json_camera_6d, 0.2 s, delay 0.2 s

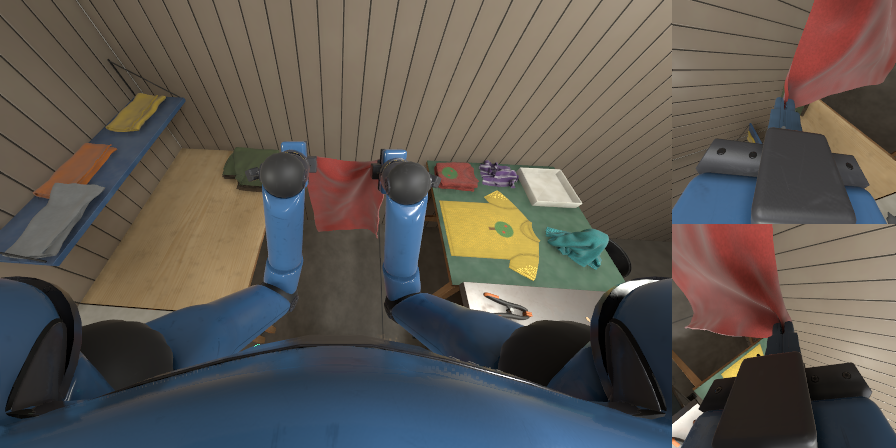R 127 -159 603, 0 -39 92, 0 -92 -39, 4. L -88 -170 584, 0 -39 92, 0 92 39, 3. Base. Head 0 58. Camera 968, 0 -53 -85
{"right": {"position": [0.127, -0.159, 0.603], "rotation": [-1.000, 0.002, 0.000, -0.002, -0.922, -0.388], "gripper": 0.004}, "left": {"position": [-0.088, -0.170, 0.584], "rotation": [1.000, 0.001, -0.001, 0.000, 0.919, 0.395], "gripper": 0.003}, "base": [0.000, 0.000, 0.000], "head": [0.000, 1.012]}

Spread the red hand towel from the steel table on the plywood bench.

{"right": {"position": [0.127, -0.159, 0.603], "rotation": [-1.000, 0.005, 0.001, -0.005, -0.922, -0.388], "gripper": 0.002}, "left": {"position": [-0.088, -0.170, 0.584], "rotation": [1.000, -0.001, -0.002, 0.002, 0.919, 0.395], "gripper": 0.001}, "base": [0.064, -0.006, 0.016], "head": [0.001, 1.011]}
